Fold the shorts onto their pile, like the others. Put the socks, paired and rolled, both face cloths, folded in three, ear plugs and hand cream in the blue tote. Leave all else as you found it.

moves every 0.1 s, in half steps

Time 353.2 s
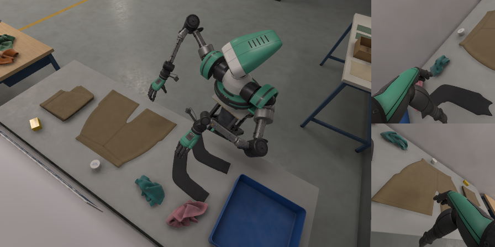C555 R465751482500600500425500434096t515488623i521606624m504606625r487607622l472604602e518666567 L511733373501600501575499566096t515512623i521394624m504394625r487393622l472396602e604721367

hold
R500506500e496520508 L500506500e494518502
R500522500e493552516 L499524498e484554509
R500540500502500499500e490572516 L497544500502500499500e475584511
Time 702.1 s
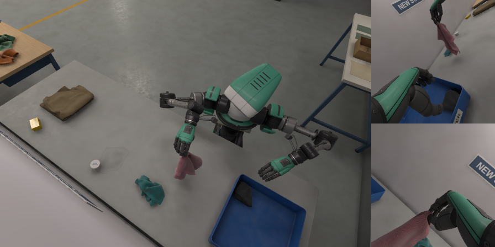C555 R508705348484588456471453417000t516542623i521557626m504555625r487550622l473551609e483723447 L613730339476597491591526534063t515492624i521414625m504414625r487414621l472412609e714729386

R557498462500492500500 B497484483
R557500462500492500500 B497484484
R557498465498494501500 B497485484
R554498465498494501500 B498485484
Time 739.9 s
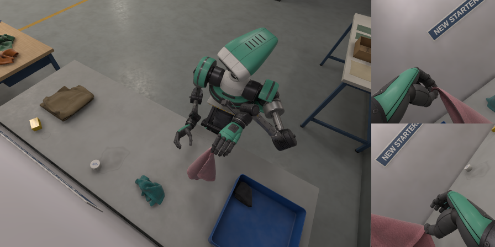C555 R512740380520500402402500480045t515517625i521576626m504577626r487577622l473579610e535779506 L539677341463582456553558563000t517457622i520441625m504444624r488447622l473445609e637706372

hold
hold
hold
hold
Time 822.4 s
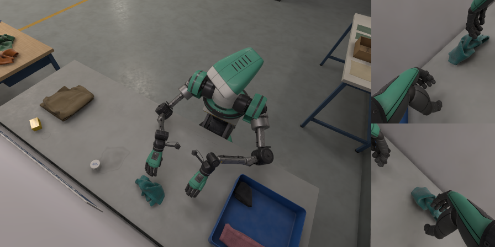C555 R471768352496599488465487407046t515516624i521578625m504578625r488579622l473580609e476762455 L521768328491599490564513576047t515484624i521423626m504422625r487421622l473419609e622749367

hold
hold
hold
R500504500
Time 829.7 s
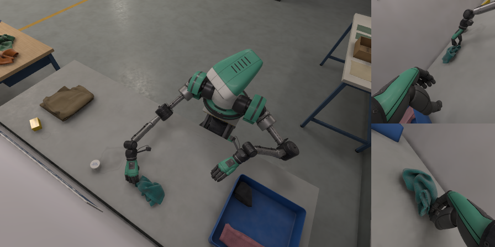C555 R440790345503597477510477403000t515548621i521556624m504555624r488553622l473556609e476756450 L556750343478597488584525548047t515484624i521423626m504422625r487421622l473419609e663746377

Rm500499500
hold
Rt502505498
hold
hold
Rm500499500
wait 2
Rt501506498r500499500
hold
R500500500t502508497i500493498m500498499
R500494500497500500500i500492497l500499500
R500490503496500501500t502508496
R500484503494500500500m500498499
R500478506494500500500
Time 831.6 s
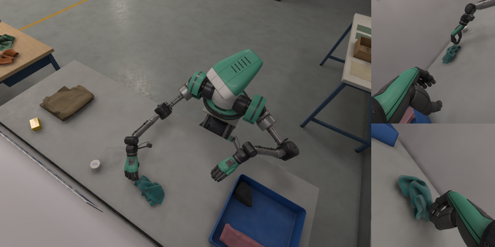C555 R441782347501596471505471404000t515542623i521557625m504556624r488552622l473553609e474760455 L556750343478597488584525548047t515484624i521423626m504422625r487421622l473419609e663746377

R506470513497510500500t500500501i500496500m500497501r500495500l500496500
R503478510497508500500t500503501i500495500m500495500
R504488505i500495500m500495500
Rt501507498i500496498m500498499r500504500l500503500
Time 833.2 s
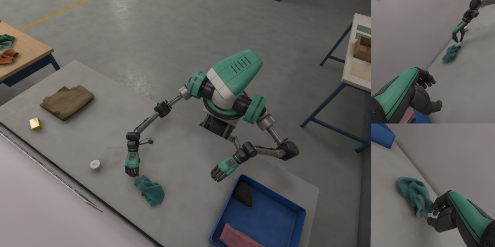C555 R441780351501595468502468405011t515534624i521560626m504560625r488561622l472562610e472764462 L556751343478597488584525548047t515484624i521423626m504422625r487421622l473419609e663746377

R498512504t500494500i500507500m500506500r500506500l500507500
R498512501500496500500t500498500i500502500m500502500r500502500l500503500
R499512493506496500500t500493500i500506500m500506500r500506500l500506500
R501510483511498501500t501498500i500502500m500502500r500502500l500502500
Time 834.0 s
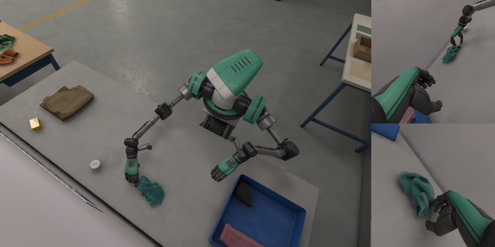C555 R441786346502598482505482402029t515525624i521569626m504569625r488570622l473572610e475755451 L556751343478597488584525548047t515484624i521423626m504422625r487421622l473419609e663746377

R501512492511502501500
R500512497507500502500
R500512500507500502500
R500510500
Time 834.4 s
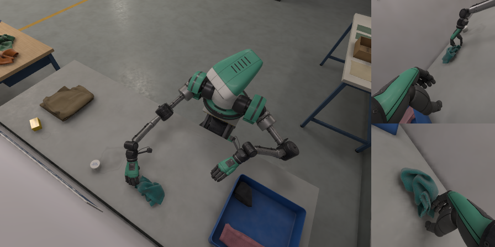C555 R441789345501599489505489401032t515523624i521570626m504570625r488571622l473573610e477752447 L556751343478597488584525548047t515484624i521423626m504422625r487421622l473419609e663746377

R500510500503500500500
R500510500
hold
hold
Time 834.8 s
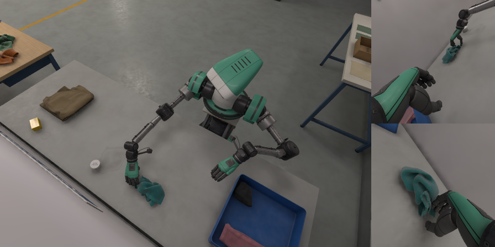C555 R441789345501599490505490401032t515524624i521570626m504570625r488571622l473573610e478751446 L556750344478597488584526548047t515484624i521423626m504422625r487421622l473419609e663746377

R499508498i500499500r500497500l500497500
R500508497t500505500i500497500m500499500r500494500l500494500
R500508494t501510498i500494499m500498499
R500506494t501512497i500494498m500497499r500496500
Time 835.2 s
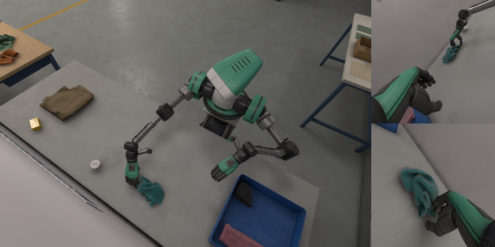C555 R441789345501600490505490401027t515527624i521567625m504569625r488566622l473568610e478750445 L556750344478597488584525548047t515484624i521423626m504422625r487421622l473419609e663746377

R500506494497500500500t501515496i500492498m500495499r500497500l500497500
R499502496494500500500t500507499i500496499m500497500
R500500497493500501500t500506499i500496500m500498500
R500500497493500501500t501505499i499496499m500497500r500498500l500498500
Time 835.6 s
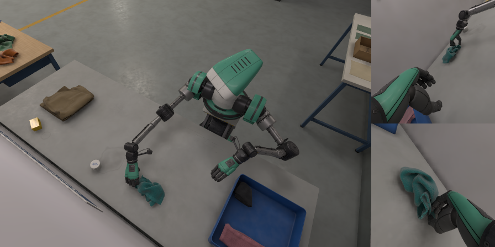C555 R441790343501599487505487401009t516539621i521561624m504565624r488563622l473565610e478751445 L556750343478597488584525548047t515484624i521423626m504422625r487421622l473419609e663746377

R499500498494500500500t501506498i499495499m500497500r500497500l500497500
R499500498494500500500t501505499m500497500r500497500
R500500497492500499500i500496499m500497500r500497500l500497500
R500500497492500499500t501505499i500495499
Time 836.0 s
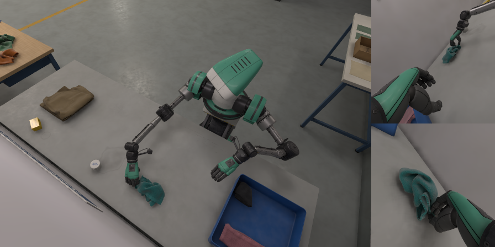C555 R441790343501598482505482402003t516542621i520559624m504561624r488560622l473562610e478754447 L556750343478597488584525548047t515484624i521423626m504422625r487421622l473419609e663746377

R500500497494500500500m500498500r500498500l500498500
R500500497494500500500t501506498i500494498m500498499r500498500l500498500
Ri500493498m500497499r500498500
Rl500498500
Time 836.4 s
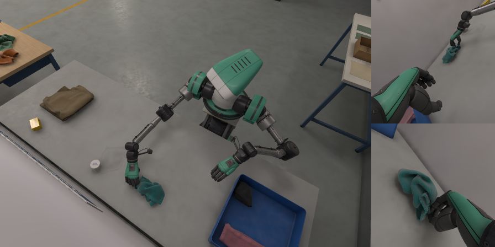C555 R441790342501598478505478402001t516542621i521559624m504559623r488557622l473559610e478755448 L556751343478597488584525548047t515484624i521423626m504422625r487421622l473419609e663746377

Rr500499500
Rt500507498r500499500
Ri500493498
hold
Ri499492498m500499501r500499500l500499500
Rt501507497
Rt501508497i499491497m500498500r500499500l500498500
Rr500498500
hold
Ri500491497
hold
Rt501509497m500498500
hold
Rl500499500
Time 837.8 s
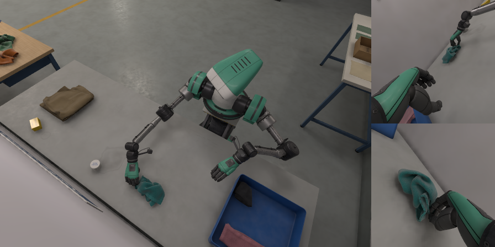C555 R441790342501598478505478402000t515543622i521558625m504555624r488553622l473555610e478755448 L556750343478597488584525548047t515484624i521423626m504422625r487421622l473419609e663746377

Ri499490497r500499500
Rt501509496
hold
Rt502510496m501498499l500499500
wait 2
Ri500490497
R500500500
R500498500
R500496500
R500492500i499490496r500499500
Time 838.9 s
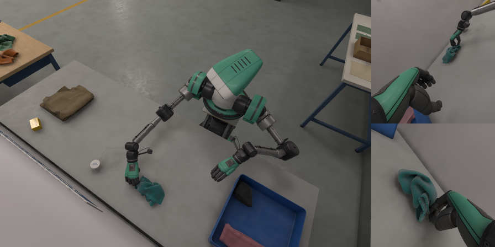C555 R441790342501598479505479402000t515543622i521558626m505554624r488552622l473554610e478755448 L556751343478597488584525548047t515484624i521423626m504422625r487421622l473419609e663746377

R501490502
R501486502497500500500
R501484504497502500500
R501478507497504500500
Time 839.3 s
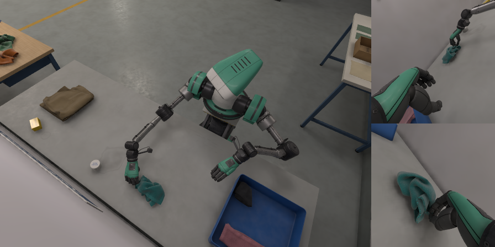C555 R441787342501597477504477403000t515544622i520558626m505554623r488551622l473554610e477755449 L556751343478597488584525548047t515484624i521423626m504422625r487421622l473419609e663746377

R502474509496504501500
R504472507494504500500
R504472507496504498500
R504474507497504500500
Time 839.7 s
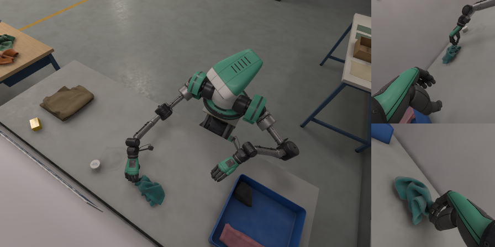C555 R442781344500597474501474403000t515544622i520558626m505554623r488551622l473554610e475758452 L556751343478597488584525548047t515484624i521423626m504422625r487421622l473419609e663746377

R502482506497504500500
R501490504497502500500
hold
hold
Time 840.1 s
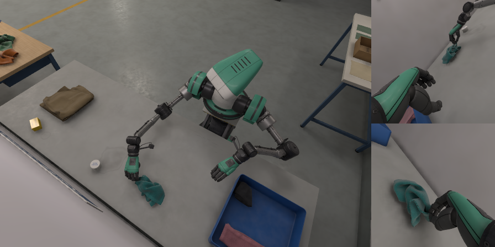C555 R442779344500596472500472404000t515544622i520558626m505554623r488551622l473554610e474759454 L556751343478597488584525548047t515484624i521423626m504422625r487421622l473419609e663746377

hold
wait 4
R500488500e503490500 L501490502e497498503
R501470502498500501500e510472497 L503472503498500501500e493492504
R501450502e519452495 L503454503e489478509
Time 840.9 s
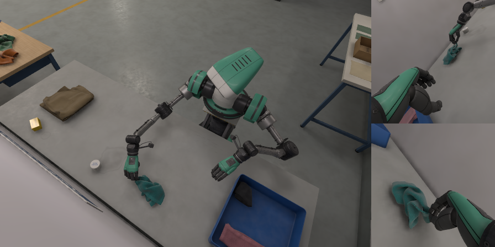C555 R442774344500596472500472404000t515544622i520558626m505554623r488551622l473554610e475756453 L556746343477597487584526548047t515484624i521423626m504422625r487421622l473419609e662745377

R503442503e522440492 L501444504e486470509
R501442502e520436493 L500444503e485468507
R500456500e519440495 L500454500e489468509
R499464498e519442495 L500464497e493468511
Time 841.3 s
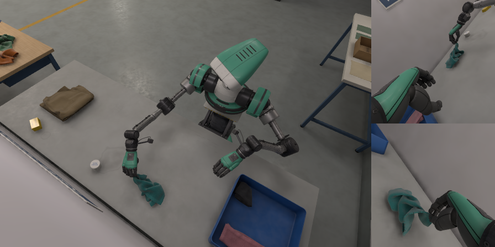C555 R442763345500596472500472404000t515544622i520558626m505554623r488551622l473554610e480742452 L556735344477597487584526548047t515484624i521423626m504422625r487421622l473419609e659738379

R500466500e519442495 L499466498e493468511
R500464500e519440495 L500464500e493468511
R500470500e520438493 L500466500e492470512
R499482498e521440490 L500480497e493476514
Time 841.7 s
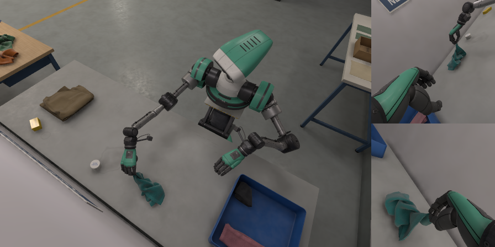C555 R442756344500596472500472404000t515544622i520558626m505554623r488551622l473554610e484729450 L556728344477597487584526548047t515484624i521423626m504422625r487421622l473419609e658732381

R500496497e515466493 L499496498502500499500e494492508
R500506500502500499500e505494496 Le496504501
Re499506498
L499496498
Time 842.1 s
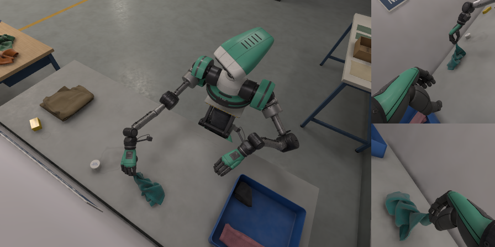C555 R442757344500596473500473404000t515544622i520558626m505554623r488551622l473554610e486725449 L556728343478597488584525548047t515484624i521423626m504422625r487421622l473419609e657731382

hold
hold
hold
hold
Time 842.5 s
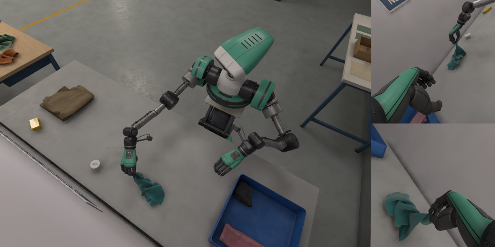C555 R442756344500596473500473404000t515544622i520558626m505554623r488551622l473554610e486725449 L556728343478597488584525548047t515484624i521423626m504422625r487421622l473419609e657731382

R504488499
R510476499500502500500
R515470503500504500500
R518466503500504500500
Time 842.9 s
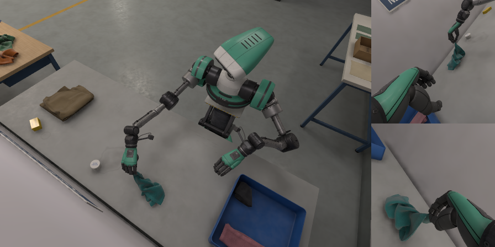C555 R444752344500596472498472404000t515544622i520558626m505554623r488551622l473554610e485727450 L556728343478597488584525548047t515484624i521423626m504422625r487421622l473419609e657731382

R520462502500504500500
R520458502500504500500
R523456502500504500500
R524452503500504500500
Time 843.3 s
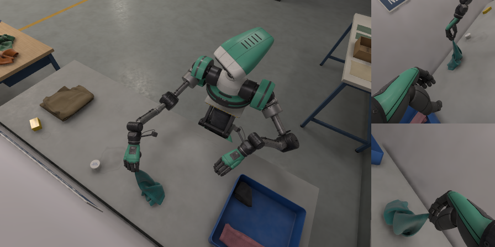C555 R449743344498596472495472404000t515544622i520558626m505554623r488551622l473554610e485728451 L556728343478597488584525548047t515484624i521423626m504422625r487421622l473419609e657731382

R527450504500506500500
R527450504500506500500
R527450504500506500500
R529448504500506500500
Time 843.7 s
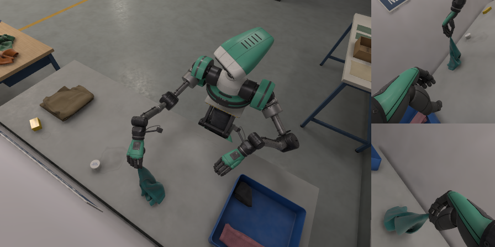C555 R454732345497596472490472405000t514544622i520558626m505554623r488551622l473554610e485728451 L556728343478597488584525548047t515484624i521423626m504422625r487421622l473419609e657731382

R529448504500506500500
R529448504502506499500
R529450504503506500500
R529452504501504502500
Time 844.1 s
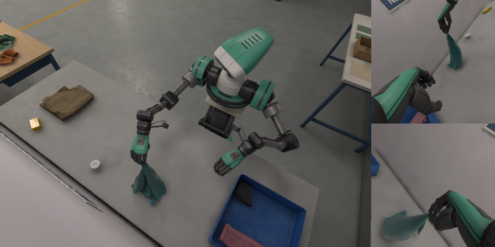C555 R461721345495596473486472405000t514544622i520558626m505554623r488551622l473554610e486725449 L556728343478597488584525548047t515484624i521423626m504422625r487421622l473419609e657731382

R528454505500504500500
R529456507500506500500
R528460508500506500500
R529460507498506501500
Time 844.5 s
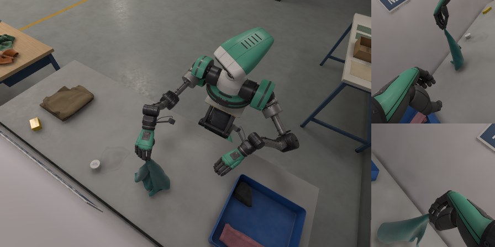C555 R466712347494596472482472406000t514544622i520558626m505554623r488551622l473554610e486723448 L556728343478597488584525548047t515484624i521423626m504422625r487421622l473419609e657731382

R531458508497506500500
R533458511497506500500
R534458513498506501500
R537458513498508501500e497482497
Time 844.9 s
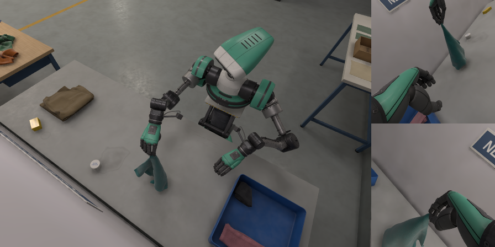C555 R474703349492595471478470407000t514544622i520558626m505554623r488551622l473554610e487721447 L556728343478597488584525548047t515484624i521423626m504422625r487421622l473419609e657731382

R540456513498508501500e491478502
R538456515497508500500e497478497
R538458515497508500500e505484493
R538458515497508503500e506482492
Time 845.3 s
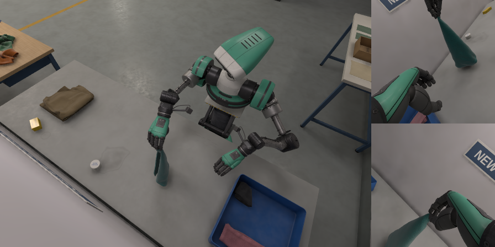C555 R482694351490594469472467410000t514544622i520558626m505554623r488551622l473554610e487717446 L556728343478597488584525548047t515484624i521423626m504422625r487421622l473419609e657731382

R538460515498508501500e500478497
R538460515497506500500e494470500
R537464516497506500500e500474497
R536464514498508501500e508474491
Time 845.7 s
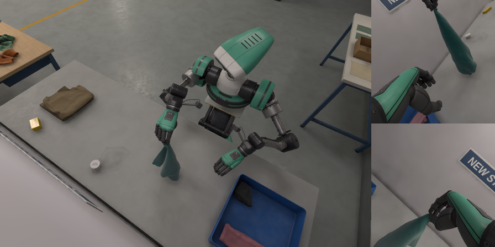C555 R490685354488594467467465412000t514544622i520558626m505554623r488551622l473554610e487712445 L556728343478597488584525548047t515484624i521423626m504422625r487421622l473419609e657731382

R536464514498508501500e503474497
R533470514498506501500e497468500
R529470512497506500500e500472500
R526474512e506480495
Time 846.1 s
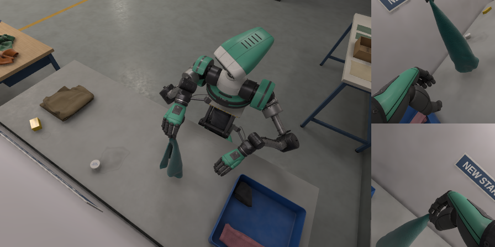C555 R497679357485593466463463415000t514544622i520558626m505554623r488551622l473554610e487706445 L556728343478597488584525548047t515484624i521423626m504422625r487421622l473419609e657731382

R525476511498504501500e505480496
R521480509498504501500e502480499
R516484507500504500500e500480503
R511488507500502500500e497484505
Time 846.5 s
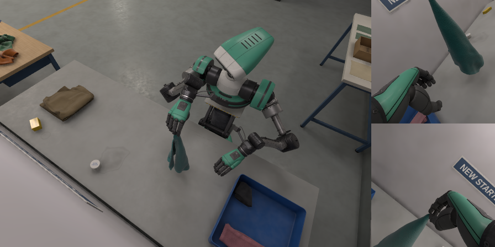C555 R501675358484593466461463416000t514544622i520558626m505554623r488551622l473554610e488702444 L556728343478597488584525548047t515484624i521423626m504422625r487421622l473419609e657731382

R507494505e498492501
Re498498501
hold
hold
